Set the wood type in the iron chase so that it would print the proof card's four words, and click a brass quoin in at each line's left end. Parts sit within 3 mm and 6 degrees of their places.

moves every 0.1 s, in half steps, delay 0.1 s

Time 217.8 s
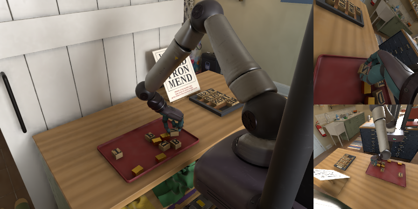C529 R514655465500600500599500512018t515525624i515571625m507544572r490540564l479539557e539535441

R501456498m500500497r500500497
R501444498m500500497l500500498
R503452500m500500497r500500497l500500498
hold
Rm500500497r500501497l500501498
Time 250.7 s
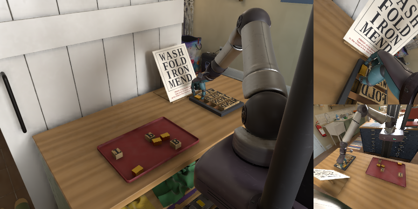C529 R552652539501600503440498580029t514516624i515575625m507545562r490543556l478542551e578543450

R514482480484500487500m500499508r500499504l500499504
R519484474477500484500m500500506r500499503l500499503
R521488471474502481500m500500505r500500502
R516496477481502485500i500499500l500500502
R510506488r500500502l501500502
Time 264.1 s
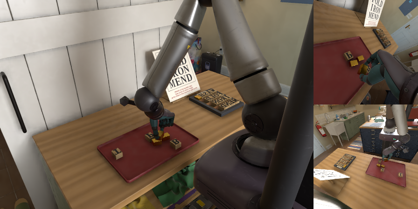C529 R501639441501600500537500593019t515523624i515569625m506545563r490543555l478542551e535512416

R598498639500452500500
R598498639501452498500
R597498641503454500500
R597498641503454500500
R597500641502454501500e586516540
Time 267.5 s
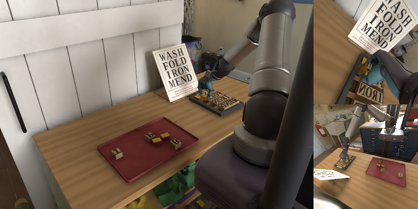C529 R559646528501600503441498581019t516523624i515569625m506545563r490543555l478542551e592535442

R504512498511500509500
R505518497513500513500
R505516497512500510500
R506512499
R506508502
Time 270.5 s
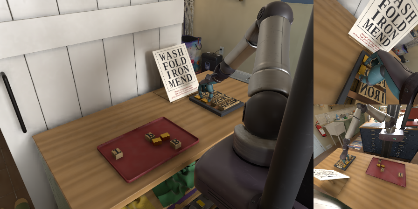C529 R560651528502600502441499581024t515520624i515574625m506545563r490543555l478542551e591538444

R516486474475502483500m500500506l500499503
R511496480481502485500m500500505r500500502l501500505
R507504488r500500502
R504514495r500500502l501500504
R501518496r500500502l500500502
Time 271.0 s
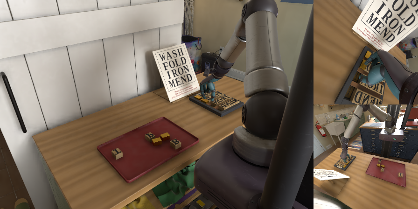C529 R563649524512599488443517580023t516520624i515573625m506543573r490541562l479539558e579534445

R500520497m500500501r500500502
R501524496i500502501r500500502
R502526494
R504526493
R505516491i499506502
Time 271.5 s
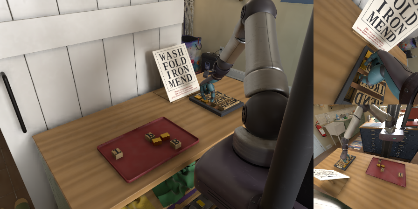C529 R563650524512599488443516580021t516520624i516570624m506543574r490540565l479539560e579535446

R503504490i499508502
R505492491
R502484494497500500500i499508501
R495488503506498505500i499507501
R490494512516498513500i499503500
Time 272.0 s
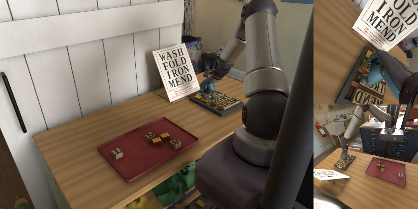C529 R563650524512599488443517580024t516520624i515575626m506543574r490541566l479539560e579534445

R485502519523498516500i500497499
R486506520525500517500
R487514516520500514500i501497499
R494520508
R497520503i500499500
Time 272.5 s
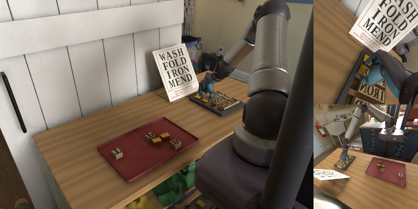C529 R560650528502600500441501581024t516520624i515575625m506543574r490541566l479539560e590537444

R498518499
hold
hold
hold
Rt500504500i500497500
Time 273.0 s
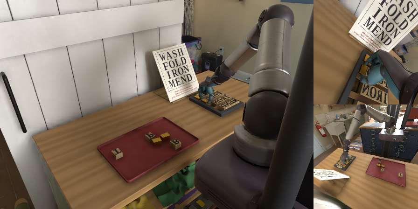C529 R560653528501600503441498581023t516520624i515572625m506543574r490541566l479539560e593541445

hold
Ri500496500
Rt500504500i500501500
Rt500505499i501495499m500500499
Rt500511498i501489498m500500497r500500497l500500497
R500502497t501517496i502483496l501500497
Ri502485496m500500497r500500497
Rt501517496i502484496m500500497r500500497l501501498
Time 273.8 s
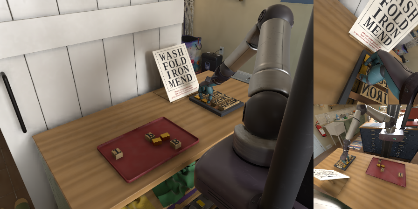C529 R560653529501600502441499581018t515523624i515569625m506543572r490540563l479539557e593541445

Rm500500497l500500498
R500500497m500500497r500500497l500500498
R500498497m500500497r500500497l500500498
R500496497
Rm500500497r500501498l500501498
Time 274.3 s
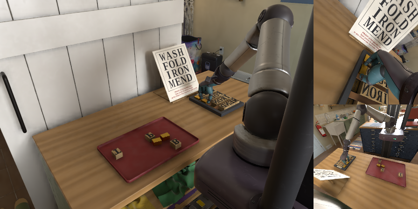C529 R560653529501600502441499581018t515523624i515569625m507543567r490540559l479540554e593541445

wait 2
Rt502517496m500501498r499501499l500501498
R500496497
hold
Rm500501499r500501499
hold
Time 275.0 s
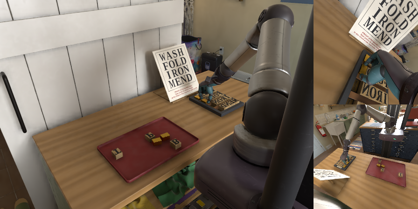C529 R560653528501600502441498581018t515524624i515569625m506545563r490542556l478542551e593540445

hold
R500498497t501508498i501492498
Rt500500499i500499500
Rt500498500i500502500
R500494497t500497500i500503500
R500488497
R500478497
R500466497m500499503r500499502l500499501
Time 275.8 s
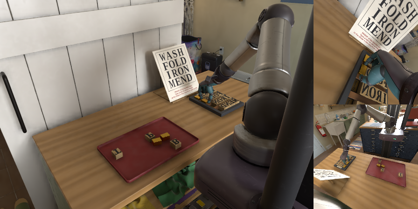C529 R560652528501600503441498581023t515520624i515573625m506545562r490543556l478542551e593540445

R498456493i500501500m500498507r500500504l501497503
R483458476500490500500m500498507r500499503l501498505
R464464450500478500500m500499507r500499506
R437466415498464499500m500500505l500500502
R416466391498452499500t500499500i500501500r500499505l500501503e506456464
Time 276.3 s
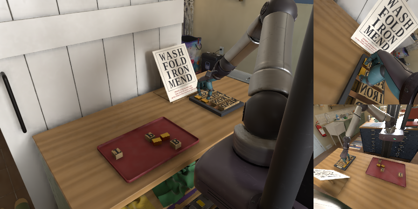C529 R557645524501600503436498577023t515520624i515574625m506543571r490541562l479539555e592534441

R403472372497444500500m500501502r500500502l500500503e505460465
R398482365499440502500r500500502e506468471
R395494363499440502500e502478481
R395500363499440502500l500500501e496486489
R395504363497440500500e490492497
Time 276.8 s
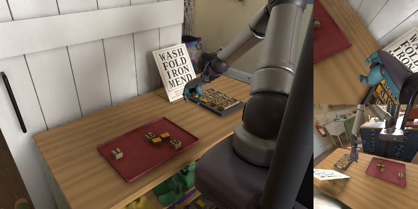C529 R537641499500600502412499547025t515519624i515575625m506544574r490541566l478539559e594527435

R395506363497438500500e482494503
R396506361497438500500
R398510363498440499500
R399518364498440499500
R400526367498442499500
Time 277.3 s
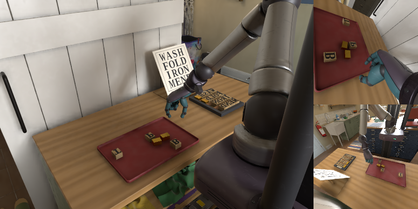C529 R515643471500600501400500505025t515519624i515575625m506544574r490541566l478539559e590525435

R410534380497446500500
R421534394499454502500
R439530419499464502500
R457522442500474500500
R477514465
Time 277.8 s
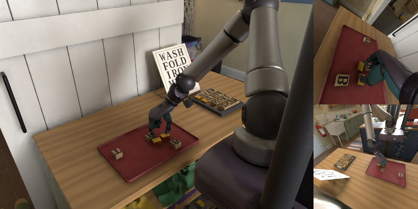C529 R498649449500600500404500472025t515519624i515575625m506544574r490541566l478539559e578530442

hold
hold
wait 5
R503500500
hold
hold
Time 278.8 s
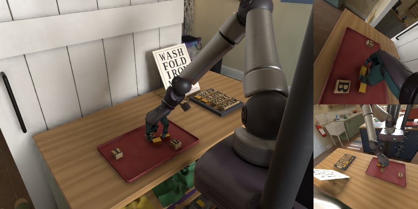C529 R496651446500600500405500468025t515519624i515575625m506544574r490541566l478539559e575531443

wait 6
R498502499500496500500
R496504502499494502500
R496504502499494502500
R497502500
R498506499
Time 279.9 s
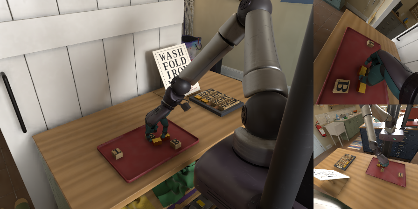C529 R496652447500600500406500465025t515519624i515575625m506544574r490541566l478539559e575532444

R500510497
R501516498
R501518498t500504500i500496500
R503514500
R503510500t500500501i500496500
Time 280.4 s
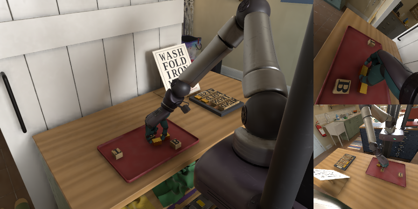C529 R496654447500600500406500465022t515521624i515573625m507544574r490541566l478539559e575534446

Rt500497500i500496500
Rt500501500i500498500
Rt500507499i500494499m500500498r500500498l501500499
R501498498t500507499i500496499m500500497r500500497l501500497
R501488498t500507499i501494499m500500497
R501476498m500500497r500500497l501500498
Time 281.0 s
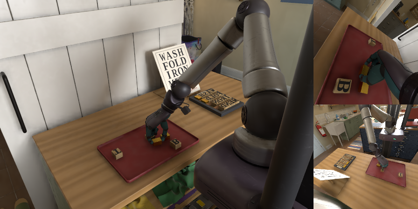C529 R496655447500600500406500465020t515522624i515569625m507544573r490541565l479539559e575536446

R501456498m500500497r500500497l500500498
R501444498m500500497l500500498
R501452498m500500497r500500497l500501498
hold
hold
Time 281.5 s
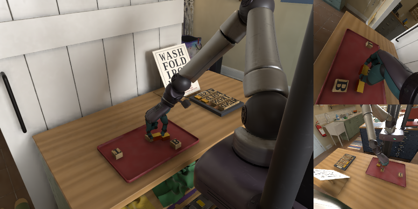C529 R496648447500600500406500465019t515522624i516569625m507544568r490540560l479540554e576530442

Rt500507499i500493499m500500498r500501499l500501499
Rt501508499i501492498m500501498r500501499l500501498
Rt501510499i501490498m500501498r500501498
R511494509500504500500t501512498i501488497m500501498
R530486527500514500500t501514497i501488497r499501498
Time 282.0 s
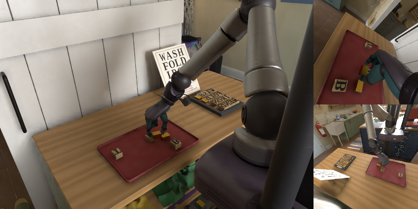C529 R496646447500600500406500465019t515522624i516569625m507545565r490541558l478541552e576529442

R557474554500530500500t501514497i502487497l500500499
R582466580502544501500r500501499e558468460
R601466598502554501500r500501499e565468455
R611472608503558500500e564476457
R615480612503560500500e560486464
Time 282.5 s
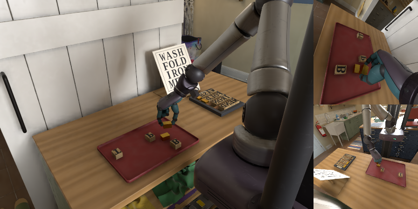C529 R509641461499600500401499489019t515523624i516569625m507545563r490543556l478541551e585524436

R617488613503562500500
R617494613502562501500
R615498612502562501500
R617502613501562498500
R617502613501562498500
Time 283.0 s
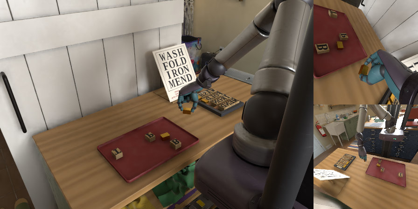C529 R533640484499600501405499532019t515523624i516569625m507545563r490543556l478541551e596523430

R615508612503562500500
R615516612503562500500
R607524606503558500500
R596528594503552500500
R576528575501542498500
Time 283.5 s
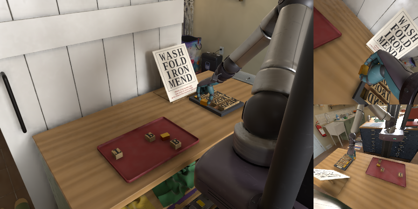C529 R556643507500600502428499569019t515523624i516569625m507545563r490543556l478541551e600527432

R558522555503532497500
R536514535501520498500
R519506518
hold
R503498500501502498500
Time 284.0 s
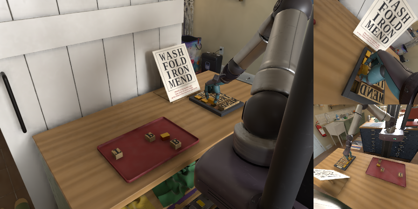C529 R566647517501600502441499581019t515523624i516569625m507545563r490543556l478541551e600532436

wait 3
R500498497
hold
R498498496
hold
hold
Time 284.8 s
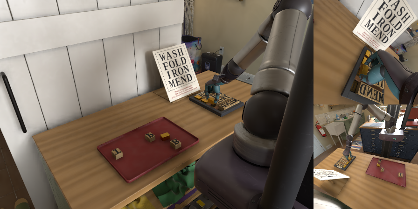C529 R566647517502600502442499581019t515523624i516569625m507545563r490543556l478541551e599532436

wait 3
Rt502514497
hold
hold
R500504497507500504500
R501510496514500509500
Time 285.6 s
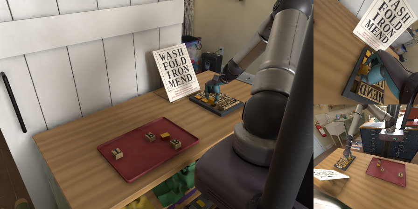C529 R566647517502600502442499581019t516523624i516569625m507545563r490543556l478541551e599532436

R504514495515500510500
R504516495514500509500
R504510501
R506508502
R506506502
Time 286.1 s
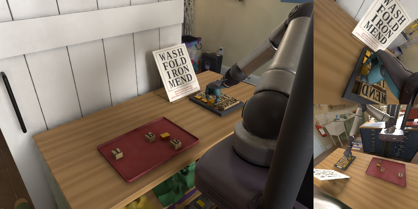C529 R566650517497599510442490581019t516523624i516569625m507545563r490543556l478541551e611539434

R504508498
R502506494
R504504493
R499504494494500495500
R496504499486500489500
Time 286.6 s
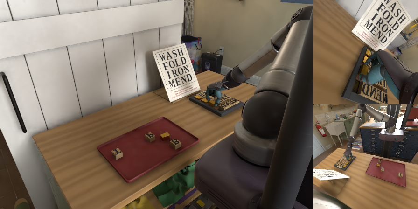C529 R567651518496599511442489581019t516523624i516569625m507545563r490543556l478541551e613541434

R493506502484500487500
R495508503t501510498i501490498
R499506502494500495500t500503499i500497499
Rt500499500i500501500
R498500499t500497500i500503500
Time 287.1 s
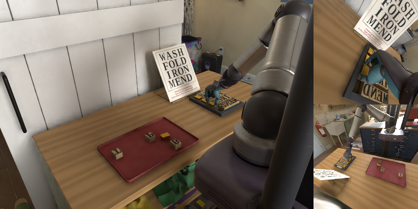C529 R567653518502600503442498581019t516523624i516570626m507545563r490543556l478541551e602537438

Rt500497500i500503500
hold
hold
Rt500499500i500503500
Ri500504500
Rt500498500
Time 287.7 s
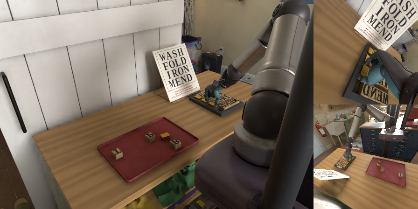C529 R567653518503600503442499581023t516520624i516571625m507545563r490543556l478541551e601536439

Ri500505501
hold
Ri501506501
hold
Rt500501500
R498496499i500506501
R500492497i500507501
R500486497
R500478497
R502476494497500497500e467472496
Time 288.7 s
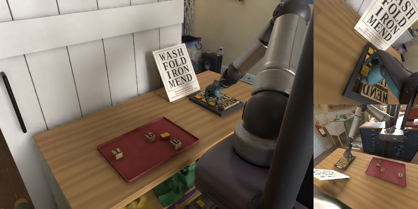C529 R567653518503600503442499581025t516520624i516574626m507545563r490543556l478541551e601536438

R510480488488502493500e439464502
R518484481480502486500i499499499m500499502r500499502l500499501e417462507
R523486478475502483500i499496499m500499505r500498504l500499503
R522490479480500484500t499500500i499496499m500500506r500499503
R514500486m500500506r500499506l501499506
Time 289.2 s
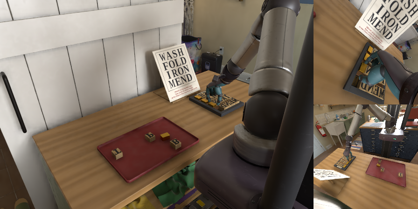C529 R569649515508599494442510581026t516520624i516577626m507544565r490542558l478541552e590530439

R508510491494500495500m500500505l501500504
R503518497i500499500m500499504r500500504
R500520497r500500502l500500502
R500524497m500500502r500500502
R502526494
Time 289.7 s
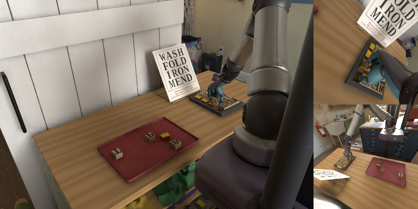C529 R571650514512599489443516580023t515520624i515572625m507544573r490541564l478540558e585529440

R502528494i500503501
R505522491i499505502l501499501
R505510491
R506498489i499507502
R505488491i500508502
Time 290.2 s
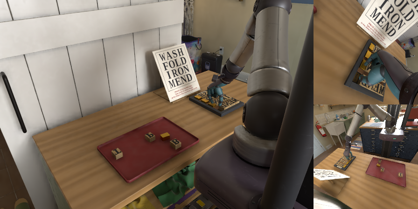C529 R570650514512599490443515581022t515520624i515570624m507544574r490541566l479539560e586530440

R498486499502500501500i500507501
R488490508511500506500
R480498515518500512500i500499499
R479504516523500516500i500496499
R482510516521500515500
